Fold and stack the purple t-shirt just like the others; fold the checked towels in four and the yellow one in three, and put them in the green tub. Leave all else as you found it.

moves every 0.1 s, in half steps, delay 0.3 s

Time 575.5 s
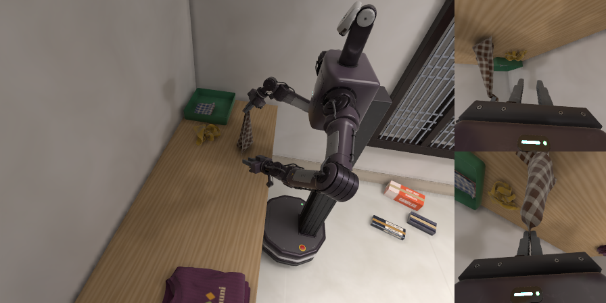C544 R535699541443582498543527414003e645694538 L533714458442543569419480445027e587630359

R458470539500490500500 L494498507506508499500
R447464542500488500500 L491498509506508499500
R443462544500486500500e401488495 L492498510506510499500
R447462538500484500500e404484511 L492498512508510498500
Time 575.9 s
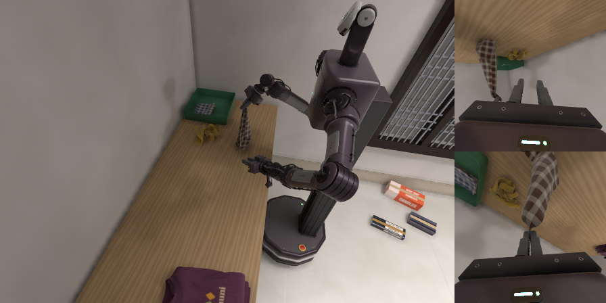C544 R528695547443582494547527416003e633694531 L532714458445542572417482447027e587630359

R451462531501484502500e413480522 L494498511508510498500
R456462524501486502500e425478523 L495498513506510499500
R463464519500486500500e434476519 L494498511506510499500
R468468512500484500500e441476511 L494498511507510497500
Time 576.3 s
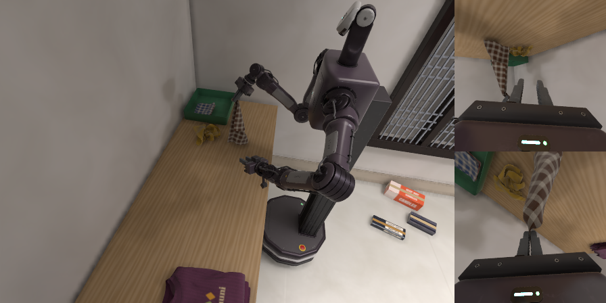C544 R515687555444582487557527423003e612691532 L530714461451538579413486453027e585631360

R474470510501484502500 L492498512507508497500
R483472506501486502500 L493498514506510499500
R492474502500486500500 L495498513506510499500
R500476496500486500500 L495498513506508499500
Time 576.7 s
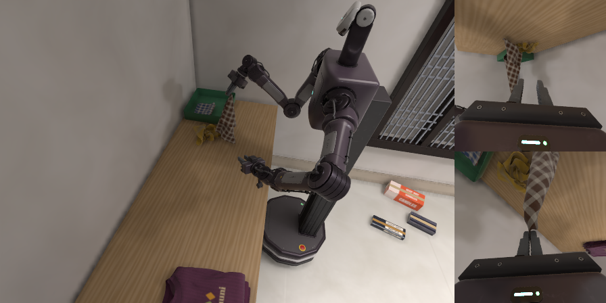C544 R507680558446582481566527430003e600686535 L528714463458534584410490458027e583633361

R501478488500486500500 L494498516506508499500
R502478479500488500500 L494498516506508499500
R499478470500488500500 L494498516506508499500
R497478460500486500500e487490500 L494498516506508499500
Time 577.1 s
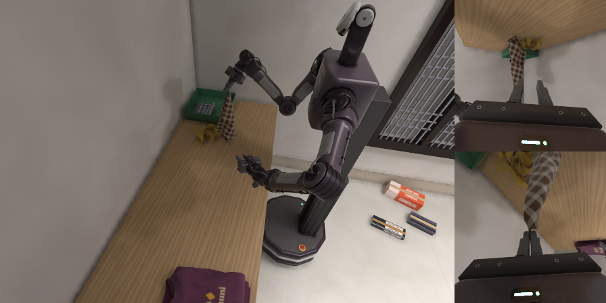C544 R505675557448582475573527437003e595683536 L526714466464530588407493465027e580635363

R497480451500486500500e488490499 L495498518505508498500
R497482444498488501500e491492491 L496498520505508498500
R498482437498488501500e490492487 L496498520506508499500
R499482430500486500500e491492489 L497498521506508499500
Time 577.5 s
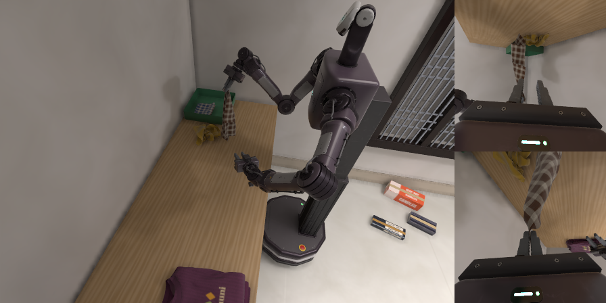C544 R504670548451582471579527445003e593681535 L524714469470526592405495470027e577637365

R500482423500486500500e489492494 L495498522506508499500
R501484416500486500500e489490494 L495500522506508499500
R500488414500488500500e487490491 L497500521505508498500
R503490420498488501500e486488493 L498498519505508498500
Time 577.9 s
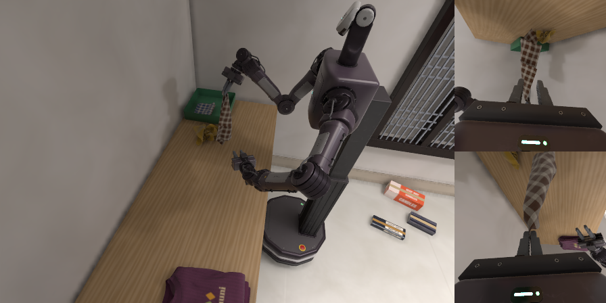C544 R503666532454582466584527453003e591680534 L522714474476522595403498476027e573640368

R506492431498490501500e487488495 L499498516504506500500
R505494454500494500500e490492493 L501498513503504501500
R504494476500496500500 L502498510
R505496491
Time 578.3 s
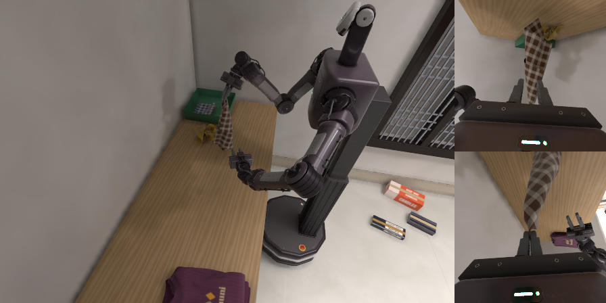C544 R503665514457582462587527460003e589678533 L521714477482518597402500482027e570643371

L503498501500500500500
hold
hold
hold
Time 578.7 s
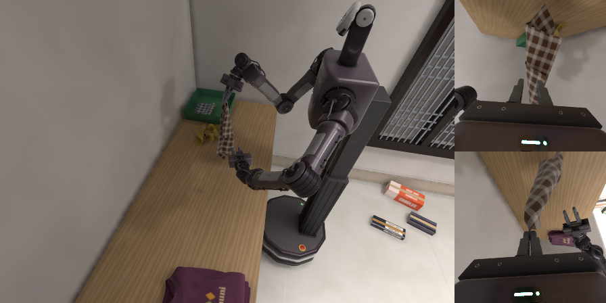C544 R503664510458582461588527462003e588678532 L521714478483517597402500483027e569644372

hold
hold
hold
hold
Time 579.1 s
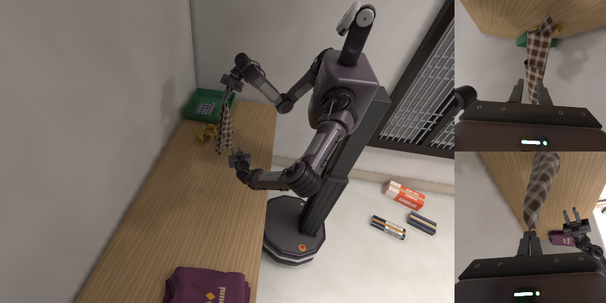C544 R503664510458582461588527462003e588678532 L521714478483517597402500483027e569644372

hold
hold
hold
hold
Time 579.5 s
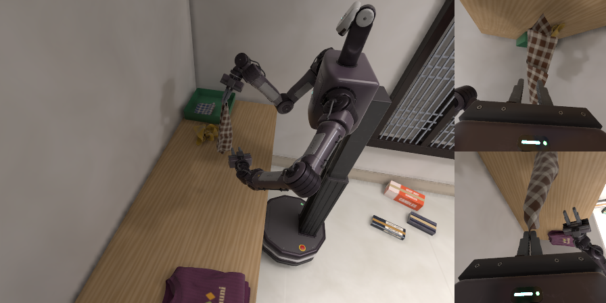C544 R503664510458582461588527462003e588678532 L521714478483517597402500483027e569644372

hold
hold
hold
hold
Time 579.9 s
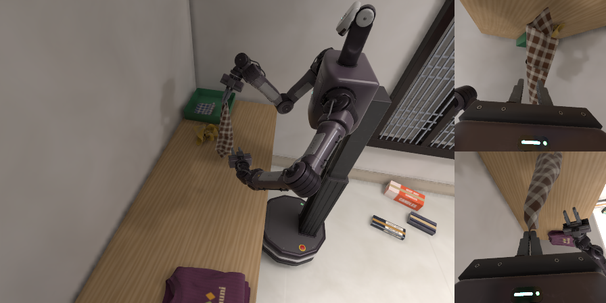C544 R503664510458582461588527462003e588678532 L521714478483517597402500483027e569644372

hold
hold
hold
hold
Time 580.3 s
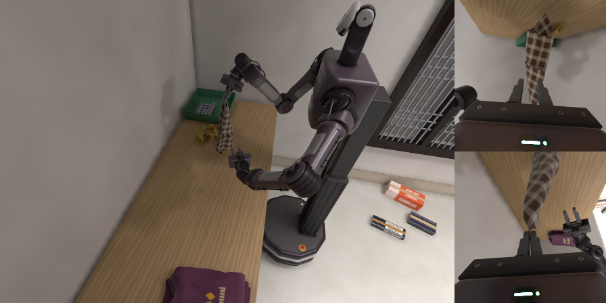C544 R503664510458582461588527462003e588678532 L521714478483517597402500483027e569644372

hold
hold
hold
hold
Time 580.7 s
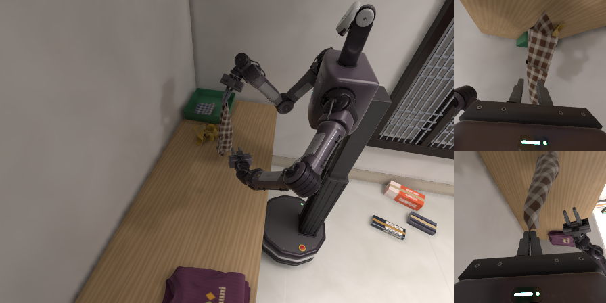C544 R503664510458582461588527462003e588678532 L521714478483517597402500483027e569644372

hold
hold
hold
hold
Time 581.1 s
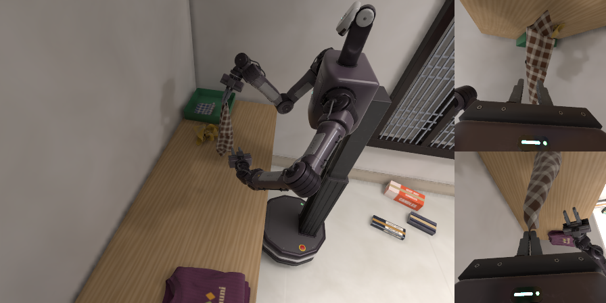C544 R503664510458582461588527462003e588678532 L521714478483517597402500483027e569644372

hold
hold
hold
hold
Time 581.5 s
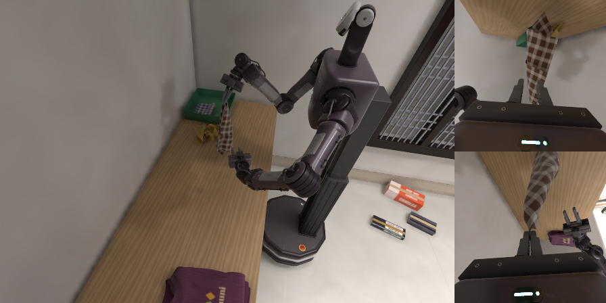C544 R503664510458582461588527462003e588678532 L521714478483517597402500483027e569644372

hold
hold
hold
hold
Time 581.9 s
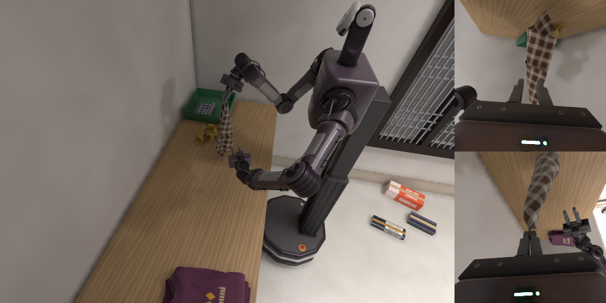C544 R503664510458582461588527462003e588678532 L521714478483517597402500483027e569644372

hold
hold
hold
hold
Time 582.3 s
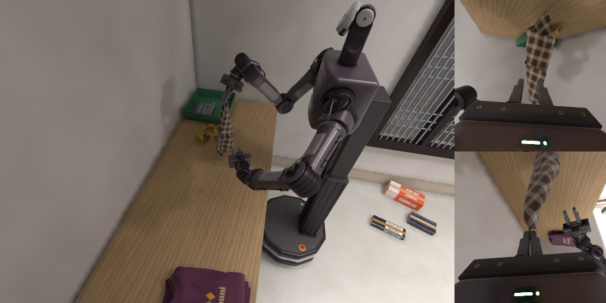C544 R503664510458582461588527462003e588678532 L521714478483517597402500483027e569644372

hold
hold
hold
hold
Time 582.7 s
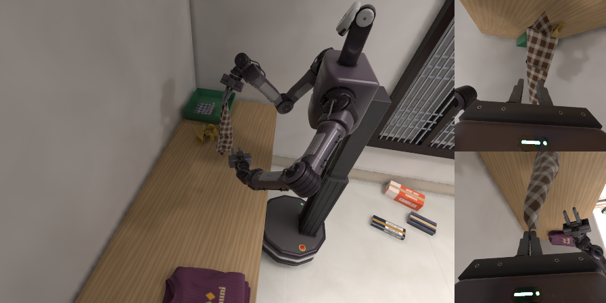C544 R503664510458582461588527462003e588678532 L521714478483517597402500483027e569644372

hold
hold
hold
hold
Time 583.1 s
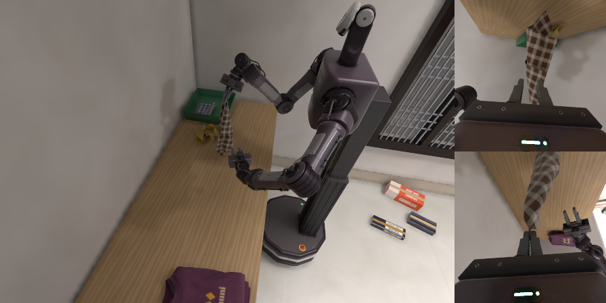C544 R503664510458582461588527462003e588678532 L521714478483517597402500483027e569644372

hold
hold
hold
hold
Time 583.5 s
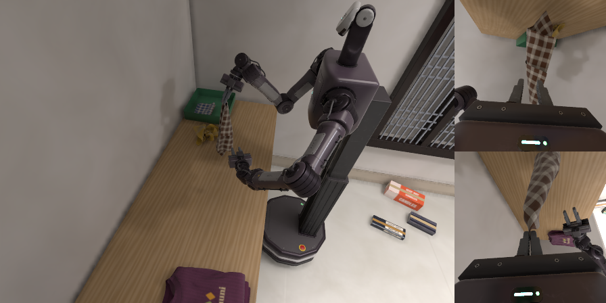C544 R503664510458582461588527462003e588678532 L521714478483517597402500483027e569644372

hold
hold
hold
hold
hold
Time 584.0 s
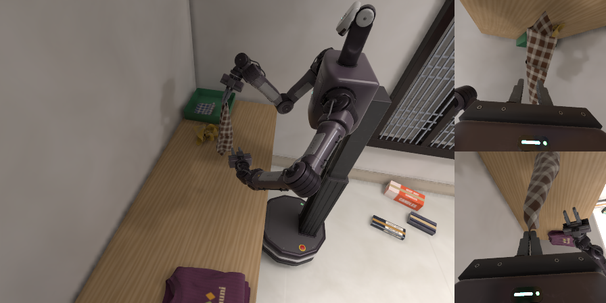C544 R503664510458582461588527462003e588678532 L521714478483517597402500483027e569644372

hold
R501498506503500503500
R499496512507502506500
R495492522512502512500
R492490530516502517500
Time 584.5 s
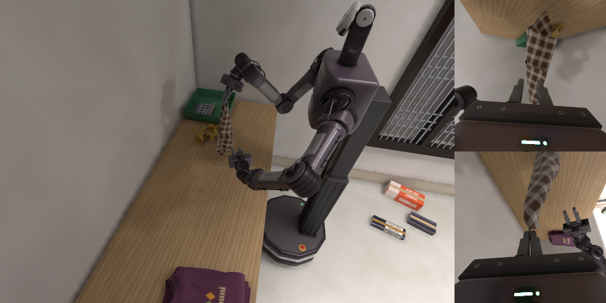C544 R503664511457582462588528462003e588678532 L521714478483517597402500483027e569644372

R490490535523504520500
R487488539527506525500
R485486540529506524500
R486486537529504524500
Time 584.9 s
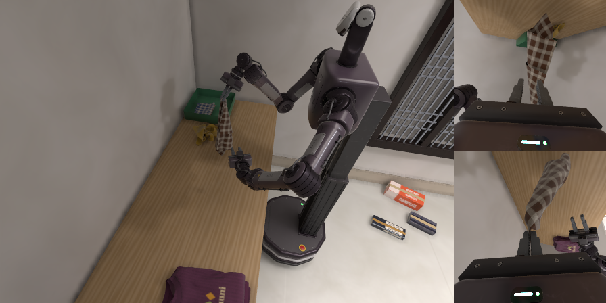C544 R500663516447581474583543464003e589679537 L521714478483517597402500483027e569644372

R487486534527504525500
R491486533527504525500
R492486530527504525500
R491486528527506525500
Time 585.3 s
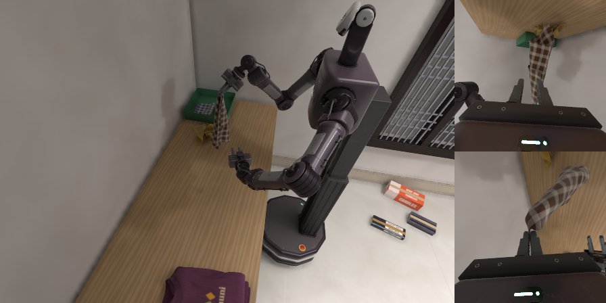C544 R497660524432573493571565473003e592681546 L521714478483517597402500483027e569644372

R493486523527506525500
R494486520529504524500
R494484516529504524500
R497484512526504523500e488460560
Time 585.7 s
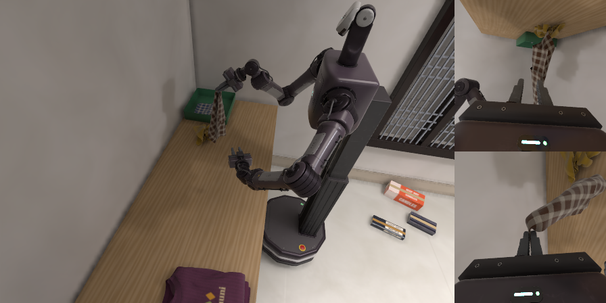C544 R494657530419558510557581486003e595680559 L521714478483517597402500483027e569644372

R501488506519496518500e509498516
R503490497511486510500e539544469
R504492489503476503500e564580414
R504492489499470498500
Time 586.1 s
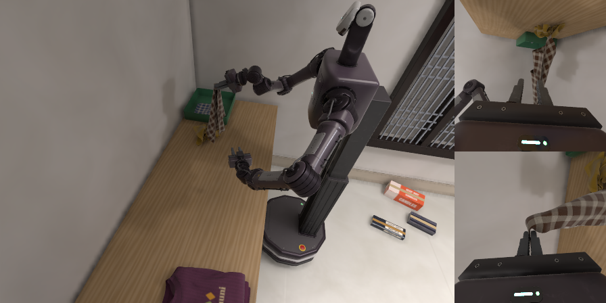C544 R492655533411541520542591502003e595674572 L521714478483517597402500483027e569644372

R506496493496466495500
R505500496496470495500e534528335
Re511504429
R503500501500496500500e498500510
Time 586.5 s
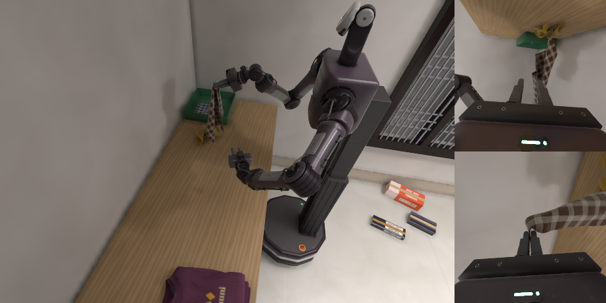C544 R493653530409542500542590512003e608690544 L521714478483517597402500483027e569644372

Re492498541
Re491496544
R503496503e489494543
Re488492545
